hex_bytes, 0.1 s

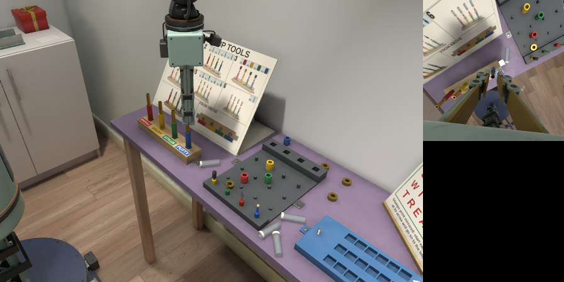R -60 495 793, 0 100 0, 8 0 -100, 22. Camera 637, 1 59 80, 100 -1 0

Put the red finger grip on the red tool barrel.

8508507938017FA79ACEF
